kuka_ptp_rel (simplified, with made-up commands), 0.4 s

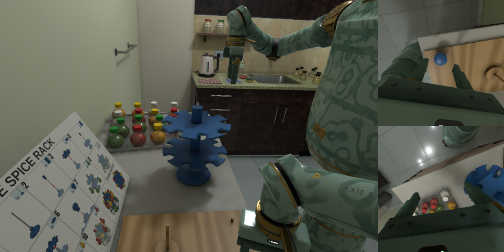R joints 41 61 -29 124 140 -150 110, 353 -329 322, 0 0 -100, 0 100 0, 110. L joints 56 59 -93 111 80 -79 -21, 335 284 84, 1 1 -100, 97 -23 0, 60. Torso joints 501. Base. Camera 476 561 510, 4 -90 -42, -100 -7 4

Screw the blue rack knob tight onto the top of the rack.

R: PTP_REL {A1 -0.09, A2 -0.03, A3 0.05, A4 -0.01, A5 -0.07, A6 0.00, A7 -0.03}
L: PTP_REL {A1 -2.26, A2 -3.34, A3 -2.59, A4 -6.12, A5 -4.32, A6 5.94, A7 -2.14}
